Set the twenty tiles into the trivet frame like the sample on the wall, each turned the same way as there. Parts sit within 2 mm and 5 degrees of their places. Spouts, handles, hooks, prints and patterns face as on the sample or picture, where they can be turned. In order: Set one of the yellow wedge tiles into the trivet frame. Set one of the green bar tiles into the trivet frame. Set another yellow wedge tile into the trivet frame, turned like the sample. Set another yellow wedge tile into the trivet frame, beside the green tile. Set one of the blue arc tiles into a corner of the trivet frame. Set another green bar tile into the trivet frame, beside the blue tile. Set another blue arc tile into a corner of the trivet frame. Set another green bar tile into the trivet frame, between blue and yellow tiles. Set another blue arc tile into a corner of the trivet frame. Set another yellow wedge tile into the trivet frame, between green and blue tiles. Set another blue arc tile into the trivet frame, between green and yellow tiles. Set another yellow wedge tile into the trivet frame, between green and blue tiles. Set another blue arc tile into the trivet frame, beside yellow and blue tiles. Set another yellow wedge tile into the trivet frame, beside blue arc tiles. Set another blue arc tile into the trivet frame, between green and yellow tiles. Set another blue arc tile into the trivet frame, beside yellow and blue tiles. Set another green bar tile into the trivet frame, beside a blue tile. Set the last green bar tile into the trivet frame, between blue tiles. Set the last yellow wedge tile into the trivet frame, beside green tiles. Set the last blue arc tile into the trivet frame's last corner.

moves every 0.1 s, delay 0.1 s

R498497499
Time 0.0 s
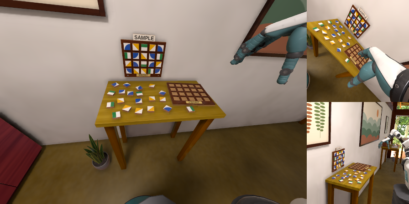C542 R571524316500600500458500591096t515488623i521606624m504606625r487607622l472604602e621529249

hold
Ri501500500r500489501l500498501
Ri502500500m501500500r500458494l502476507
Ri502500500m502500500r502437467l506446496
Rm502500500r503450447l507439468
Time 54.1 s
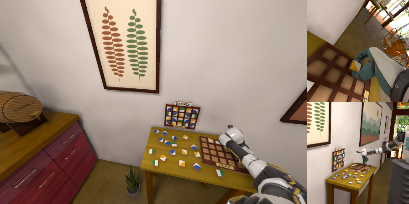C531 R648672355500600500596500473033t516523624i524571625m507571625r489543556l478542551e599603285

hold
hold
hold
R497497499
hold
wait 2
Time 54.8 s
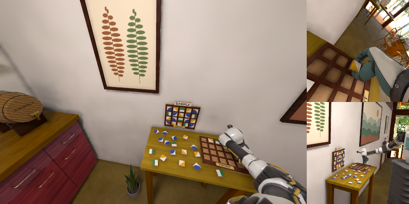C531 R648672355500600500596500474033t516523624i524571625m507571625r489543556l478542551e599603285

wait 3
R499502498
R499507497
R498508497
R498506498t501510498i499495499m499495498
Rt500503500i500498500m500498500
R499498499t500499500i500501500m500501500
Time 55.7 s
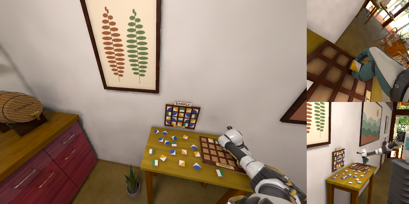C531 R648676354500600500596500474033t516523624i524571625m507571625r489543556l478542551e597605285

Rt500497500i500504500m500504500
hold
hold
Rt500501500
Rt500501500
R499492498
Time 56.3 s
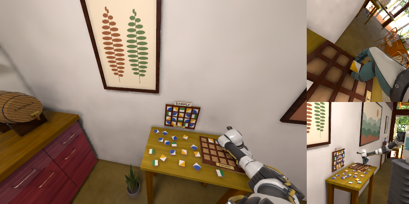C531 R648676354500600500596500474040t516519624i524574625m506574625r489543556l478542551e597605286

R499482498
R494476502500499500500t500498500i500503500m500503500r500499502l500499502
R485480508t500497500r501497504
R473487515t499497500i500502500r501497505l501498505
R461491523500499500500r500499506l501499503
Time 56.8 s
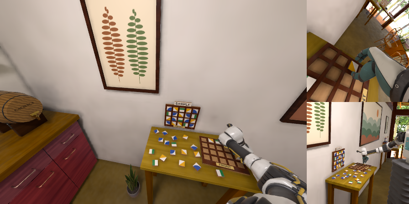C531 R646669356500600500597500474043t516519624i524576625m506576625r490542558l478541553e601601284

R453493528l501498504
R449495530499499500500r500501503l501499503
R448498529499499500500r500500502
R447499527500498500500r500500502l500500502
R448499525
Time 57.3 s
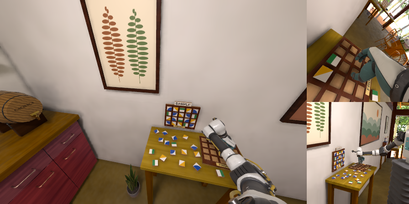C531 R624667369500600500597500476045t515517624i524577625m506577625r490541565l479539558e585611294

R448498523
R445498522500499500500
R445498519
R444498514500499500500
R443498510
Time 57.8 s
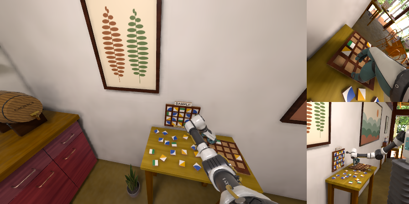C531 R596667381500600499598500478045t515517624i524577625m506577625r490540566l478539559e559617306

R442499503501499500500
R443499496501498500500
R446499485
R451500473500499500500
R460506466
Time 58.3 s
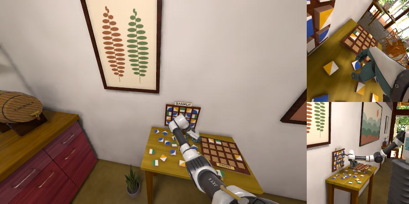C531 R571667381500600500598500480045t515517624i524577625m506577625r490540566l478539559e547621305

R471514465499499501500
R482516471
R490514479
R495508488500499500500
hold
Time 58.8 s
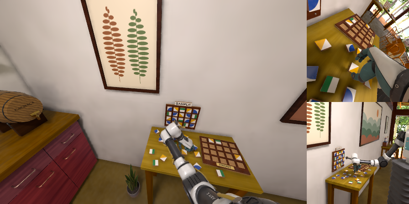C531 R558673367500600500598500481045t515517624i524577625m506577625r490540566l478539559e544631293

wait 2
R500498499
hold
R500502499
R500510499
R500513499t500503500i500498500m500499500
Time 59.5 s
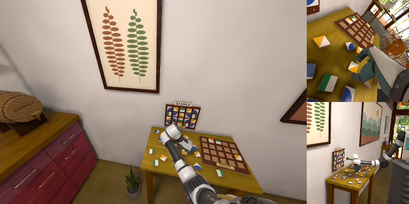C531 R557675366500600500598500482045t515517624i524577625m506577625r490540566l478539559e544632291

R500510499t500508499i500496499m500496499r500500498l500500499
R499505499t500505500i500495500m500495500r500499500l501500500
R499502499t500504500i500496500m500495500r500500501
Rt500497501i500499501m500496501r500500501l500500501
Rt500501500m499500500
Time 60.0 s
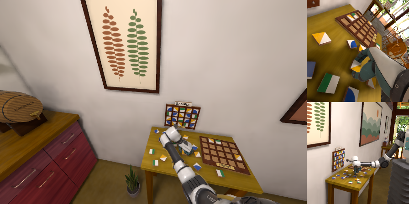C531 R557680366500600500598500482036t515522624i524573625m506573625r490540566l479539559e543632291

Rt501508499i500497499m500499499r500500498l500500499
Rt501514497i499494498m500497498r500500497l501500497
Rt501514497m500495498r500500497
Rt501513497i499492499m500493498r500500497l501501497
Rr500500497
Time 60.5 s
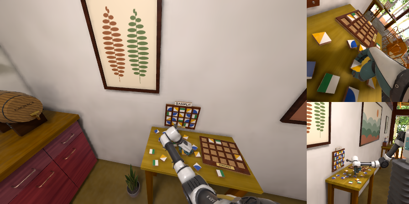C531 R557680366500600500598500482033t515524624i524572625m506572625r490540563l479539557e543632291

Rr500500497l500500498
Rr500500497l500500498
R500498499
Rr500501497l500501498
hold
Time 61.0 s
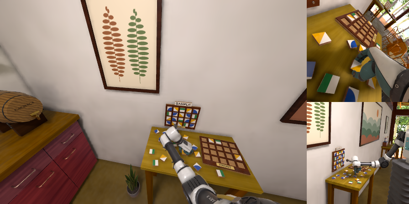C531 R557680366500600500598500482033t515524624i524572625m506572625r490540559l479540554e543632291

R500499499
Rr500501499l500501499
hold
R500496499
R500488499m500494499r499501499l500501499
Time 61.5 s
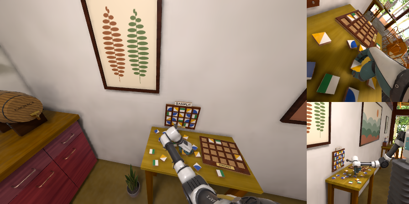C531 R558680366500600500598500482033t515523624i524571625m506571625r490542557l478541552e543632291

R500478500
R505474506500501500500
R512476514
R525480524500502500500
R538483530
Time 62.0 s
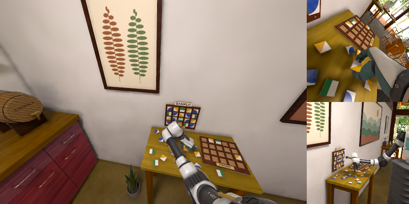C531 R561671370500600500598500481033t515524624i524571625m507572625r490542556l478542551e545630294

R549488529501502500500
R554494522
R558497513501502500500
R560498505
R561498498500502499500
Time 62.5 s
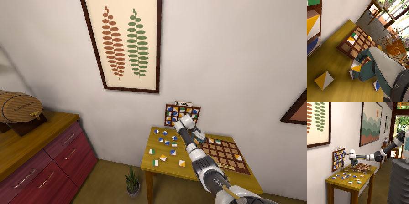C531 R586667381499600500597501478033t515524624i524571625m507572625r490542556l478542551e555619305

R560498493500502499500
R560498488
R558499485501502500500
R551504484
R543509484500502500500
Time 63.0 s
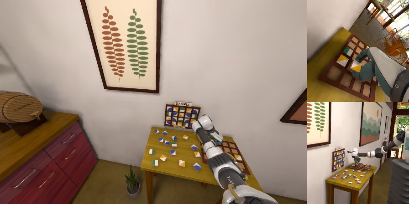C531 R618668377499600500597501475033t515524624i524571625m507572625r490542556l478542551e573612304

R529510487
R517506492
R507503495
hold
hold
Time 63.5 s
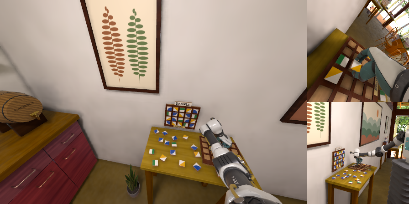C531 R627672374499600500596501474033t515524624i524571625m507572625r490542556l478542551e575610304

hold
hold
hold
R498497498
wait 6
R498502499
R497506499
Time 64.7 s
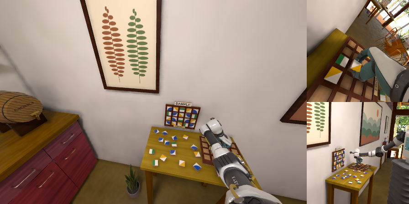C531 R627673374500600500596500474033t515524624i524571625m507572625r490542556l478542551e575610304

R497508498
R498506498t500510498i500495499m499495499r500501500
Rt500503500i500498500m500498500r500501500
R499498498t500499500i500501500m500501500r500499500
Rt500497500i500504500m500503500r500499500
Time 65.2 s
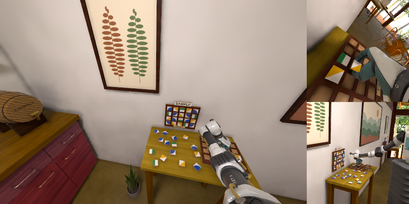C531 R627676374500600500596500473034t515522624i524572626m506572625r490543556l478542551e573611305

hold
Rm500502500
hold
hold
hold
R499487498
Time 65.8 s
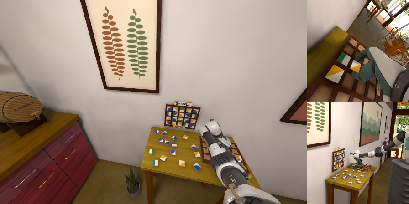C531 R627676374500600500596500474039t515520624i524575625m506575625r490542556l478542551e573611305

R498478499501499499500t500498500i500503500m500502500
R492477499501494499500i500502500r500499502l500499501
R482485500500488500500t500497500r500499506l501498505
R470489502500483500500r500499506l500499503
R460491504500481500500l501498505
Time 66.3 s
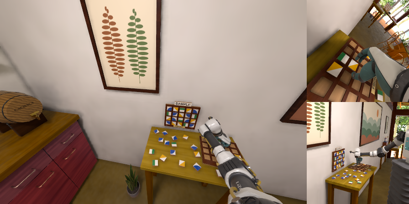C531 R621668375500600500599500487044t515517624i524577625m506576625r490541561l478540555e580613297

R454494504500480500500r500500502l501499504
R453497505499480501500r500500502
R454498505500480501500r500500502l500500502
R455499505500480500500r500500502
R455499505500480500500r500500502l500500501
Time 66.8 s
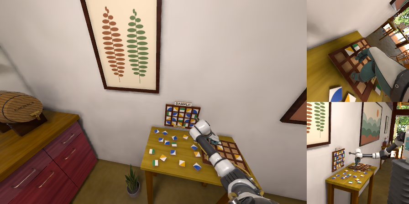C531 R601667377500600500598500518045t515517624i524577625m506576625r490540564l479539559e579618291

R455499505500481500500
R454498506500480500500
R454498506500480500500
R454498506500480501500
R455499505500481501500
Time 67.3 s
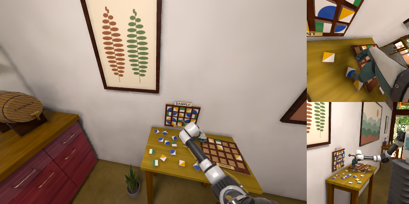C531 R579667380501600500587500550045t515517624i524577625m506576625r490540566l479539559e571626288

R455499505501480500500
R455498505501480500500
R454498505500480500500
R454498506500480500500
R455499505500481500500
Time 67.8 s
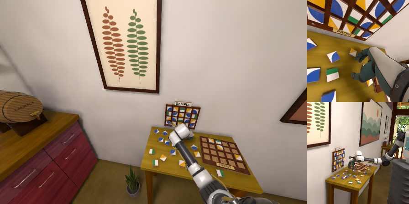C531 R557667383500600500565500576045t515517624i524577625m506576625r490540566l479539559e559631286

R455499505500481500500
R455502505500480501500
R457506505500480500500
R462511504500480500500
R469514503501481500500
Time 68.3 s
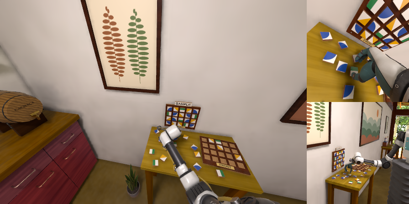C531 R535669386501600500536500593045t515517624i524577625m506576625r490540566l479539559e546634286

R479513502501485501500
R488508501501491501500
R495504499500496500500
R498500499500498500500
hold
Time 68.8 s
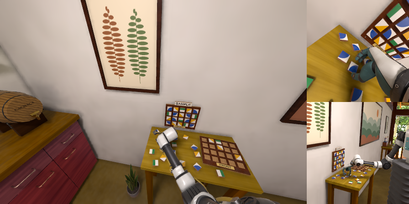C531 R528674387500600500518500598045t515517624i524577625m506576625r490540566l479539559e542635285

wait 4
R500499499
hold
hold
hold
R500505499
R499512499t500501500i500499500
R499513499t501505500i500497500m500497500r500500499
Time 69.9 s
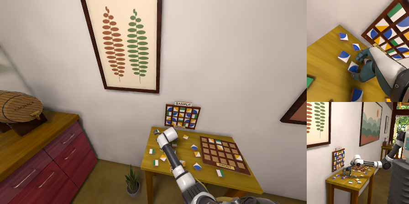C531 R528675387500600500518500598045t515517624i524577625m506576625r490540566l479539559e542635285

R499507499i500495500m500495500r500499500
R500503499t500504500i500495500m500495500
Rt500504500i500495500m500495500r500500501
Rt500499500i500498500m500499500
Rt500505499i499498499m500498499r500501499
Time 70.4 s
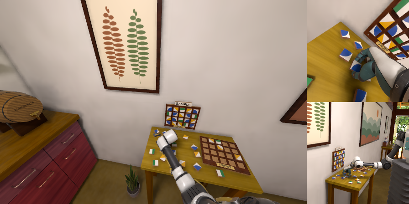C531 R528680387500600500518500598036t515521624i524571626m506571626r490540566l479539559e542635285

Rt501511498i499496499m500496498r500500497l500500497
Rt501515497i499494499m500494498l501500497
Rr500500497
Ri499493498m500493498r500500497l501501498
Rl501500498
R499493499r500500497l500500498
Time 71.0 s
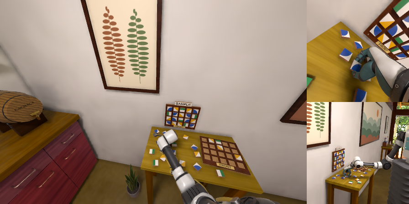C531 R528680387500600500518500598033t515523624i523571625m507571625r490540561l479540555e542635284

R499482499i500493499l500500498
R503475500t501514497r500501497l500500498
R511476500500501500500
R524479501500502500500r500501498l500501498
R538481502
